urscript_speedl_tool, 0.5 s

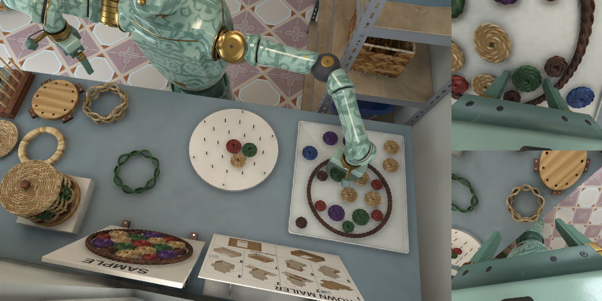R -497 860 701, 0 100 -1, -75 0 66, 110. L 395 1121 397, 0 100 0, -83 0 56, 69. Base. Camera 1140, -1 92 40, 100 1 0

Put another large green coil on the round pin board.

speedl(in_tool([0.000, 0.000, 0.000, 0.00, 0.00, 0.00]), a=5) # right
rq_move(0) # right
speedl(in_tool([0.001, -0.001, -0.015, 0.00, 0.00, 0.00]), a=5) # left
rq_move(142) # left
set_base([0.000, 0.000, 0.000])
